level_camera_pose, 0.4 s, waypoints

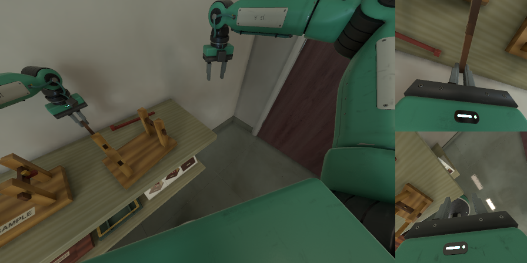R 80 274 579, 0 100 0, 97 0 26, 52. L -516 418 427, 0 100 0, -63 0 -78, 11. Base. Camera 546, 0 74 67, 100 0 0
R520569395500600500597500526052 L371604357500600500437500422011 B500500500

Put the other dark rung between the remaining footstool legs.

L392605339500600500437500422000
